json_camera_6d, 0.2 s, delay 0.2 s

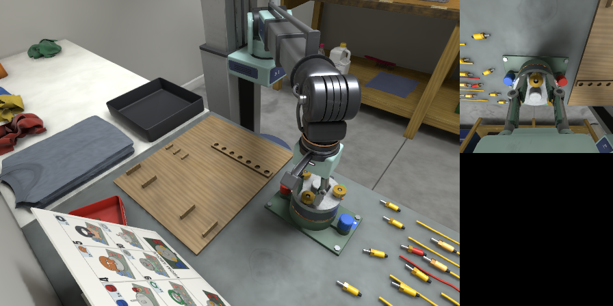R 165 83 563, 6 73 68, -78 -39 49, 35. Camera 581, -6 -73 -68
{"arm": {"position": [0.165, 0.083, 0.563], "rotation": [-0.623, 0.561, -0.545, -0.780, -0.392, 0.488], "gripper": 0.035}}

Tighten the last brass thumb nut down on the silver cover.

{"arm": {"position": [0.166, 0.086, 0.566], "rotation": [-0.243, 0.671, -0.700, -0.968, -0.125, 0.217], "gripper": 0.035}}
